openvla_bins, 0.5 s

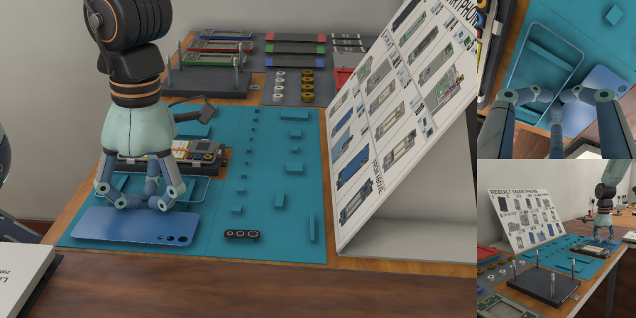R -122 59 720, 0 88 47, -10 47 -88, 13, tips 0 -15 133, 13 7 133, -12 7 132. Base. Camera 399, 0 -88 -47

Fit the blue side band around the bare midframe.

128 128 128 128 128 128 0 128 135 128 123 124 128 133 125 128 128 128 128
